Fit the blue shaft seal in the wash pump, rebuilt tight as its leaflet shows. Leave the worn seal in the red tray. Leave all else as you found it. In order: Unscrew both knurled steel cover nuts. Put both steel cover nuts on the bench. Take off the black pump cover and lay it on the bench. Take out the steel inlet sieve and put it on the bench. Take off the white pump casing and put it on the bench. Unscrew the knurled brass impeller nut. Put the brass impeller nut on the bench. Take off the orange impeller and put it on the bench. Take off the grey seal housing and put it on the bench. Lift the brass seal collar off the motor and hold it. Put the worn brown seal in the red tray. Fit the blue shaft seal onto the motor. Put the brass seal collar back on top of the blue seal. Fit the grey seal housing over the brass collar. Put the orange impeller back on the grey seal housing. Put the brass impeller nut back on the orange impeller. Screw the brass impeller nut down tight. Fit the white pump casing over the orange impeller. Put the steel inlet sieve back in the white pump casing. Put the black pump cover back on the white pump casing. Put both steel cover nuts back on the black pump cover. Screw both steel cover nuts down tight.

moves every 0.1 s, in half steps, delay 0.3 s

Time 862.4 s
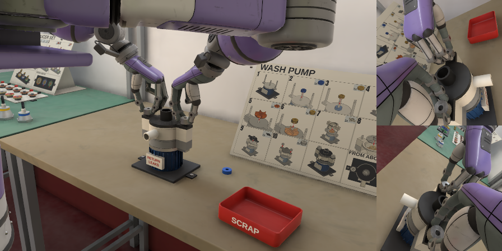C519 R498565444500600499420500560017t515530624i524563625m506563625r490542557e531503363 L473565463499600499400499502017t515470624i525439626m506437625r490458556e378498470

R500502500498400499500e444504592 L499500502502398501500
R499502502498392499500 L499500502502392501500
R499498502501402498500 L500500500502402501500
R498500499499422497500 L500500500502420501500
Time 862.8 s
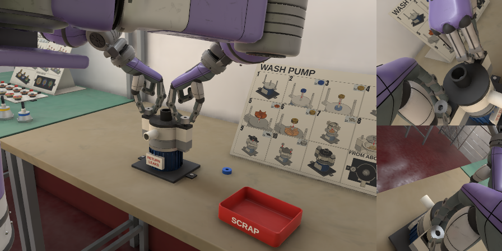C519 R498565444499600500400499504018t515530624i524563625m506562625r489543556e523506378 L473566463500600499416499446017t515470624i525439626m506437625r490458556e382504470

R498498499499448497500 L498498499502446501500
R500500500499476497500
R500498500 L500498500502494501500
R500496500 L500494500t501490497i498508497m500506497r499499499
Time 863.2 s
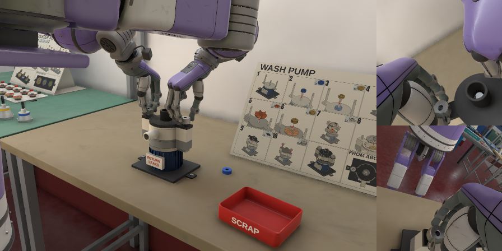C519 R498565444499600500419499441018t515530624i524562625m506562625r489543556e511506391 L473565463501600499468500405017t515470624i525439626m506437625r490458556e395509467

R500492500t500511497i499496499m500494498e502488501 L500490500e503488502
R500488500 L498488499
R500486500 L498488499t501488497m500505498
R500486500 L498486499
